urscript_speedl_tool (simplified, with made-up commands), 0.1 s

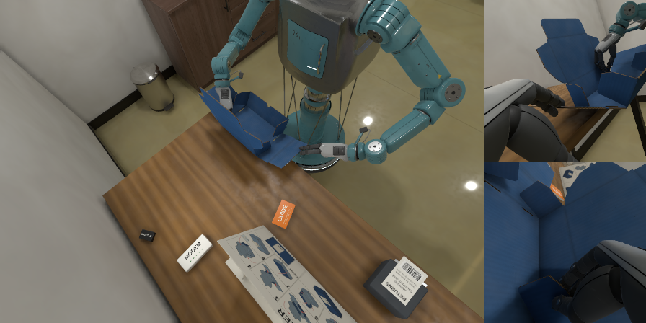R -197 896 702, -19 97 -17, 14 -14 -98, 0, tips 14 39 122, 20 51 125, 2 49 123. L 163 906 507, -48 78 39, 88 46 14, 96, tips 15 12 123, 22 -108 124, 3 -104 125. Base. Camera 960, -12 88 46, 99 14 0

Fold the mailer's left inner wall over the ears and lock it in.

right: speedl(in_tool([0.000, 0.000, 0.000, 0.00, 0.00, 0.00]), a=5)
right: rq_move(255)
right: set_thumb([0.000, 0.000, 0.000])
right: set_index([0.000, 0.000, 0.000])
right: set_middle([0.000, 0.000, 0.000])
left: speedl(in_tool([-0.012, 0.013, -0.014, 0.00, 0.00, 0.00]), a=5)
left: rq_move(0)
left: set_thumb([0.000, 0.000, 0.000])
left: set_index([-0.001, 0.013, 0.003])
left: set_middle([0.000, 0.000, 0.000])
set_base([0.000, 0.000, 0.00])
